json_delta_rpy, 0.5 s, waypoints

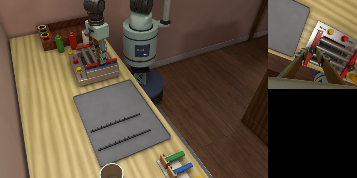R 523 -321 155, 0 0 -100, -83 -56 0, 38. Base. Camera 1701 -249 980, -73 8 -68, 11 99 0

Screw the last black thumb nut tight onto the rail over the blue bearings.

{"arm": {"position": {"x": -0.2, "y": 0.1, "z": 0.0}, "rotation": {"roll": 0.0, "pitch": 0.0, "yaw": 45.5}}, "base": {"forward": 0.1, "left": 0.1, "turn_left": 0.0}}
